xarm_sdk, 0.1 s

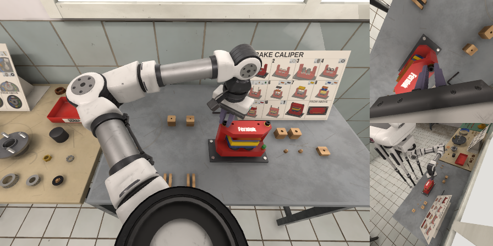R 589 -162 164, -1 0 -100, 66 75 0, 15. Base. Head -3 52. Camera 245 -4 604, 62 -3 -79, -5 -100 0
arm.set_servo_cartesian([588.7, -161.5, 163.6, -179.8, -0.4, 138.4])
arm.set_gripper_position(116)
base.move(0.0, 0.0, 0.0)
head.move(-2.9, 51.9)

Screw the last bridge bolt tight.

arm.set_servo_cartesian([589.7, -160.7, 163.6, -179.8, -0.4, 125.9])
arm.set_gripper_position(216)
base.move(-0.1, 0.0, 0.0)
